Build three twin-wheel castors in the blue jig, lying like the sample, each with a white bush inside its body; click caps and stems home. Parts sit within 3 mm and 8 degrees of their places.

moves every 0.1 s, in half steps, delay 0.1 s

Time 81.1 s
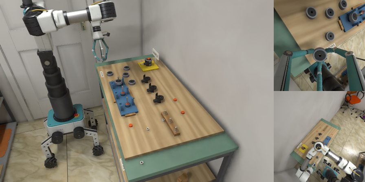C536 R427667591514592464435481426043t500474699i524515699m475515700e450570544

R553462386510492506500
R553468386511492506500e493474331
R553472386512494508500e479476324
R552476384512492508500
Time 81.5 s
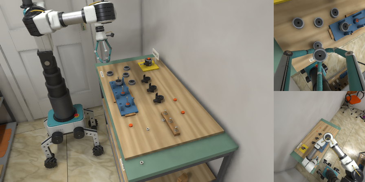C536 R437661570512595472439485422043t500474699i524515699m475515700e452563514

R554478382511492506500
R554482382511492506500
R554484382511492506500
R554488384511492506500
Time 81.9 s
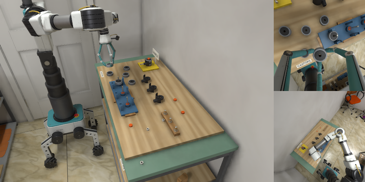C536 R446658550509598481444489418043t500474699i524515699m475515700e445562482

R554490384511492506500
R554494382511492506500e403526376
R554496382511492506500e402526391
R554500382511492506500e403528403
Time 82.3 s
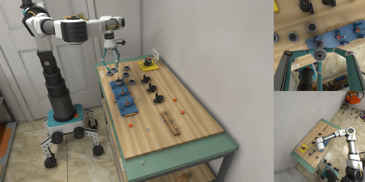C536 R456657529505599489448493415043t500474699i524515699m475516700e429566456

R554504384511492506500
R551510390511494506500
R546516402509494504500
R533526427507496503500
